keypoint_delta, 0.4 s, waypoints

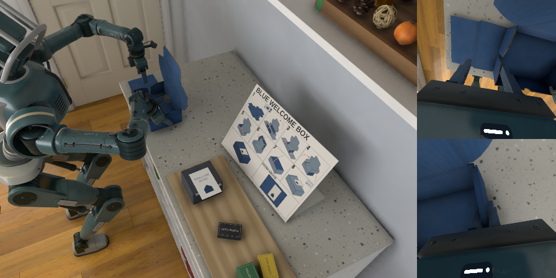R -172 1070 994, 48 85 24, 44 1 -90, 9. L -306 991 1207, 1 100 1, 44 1 -90, 66. Base. Camera 1093, 0 77 64, 100 0 0

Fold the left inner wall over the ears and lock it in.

R500513498506496498502496506 L459512593495499498499499500 B500500500
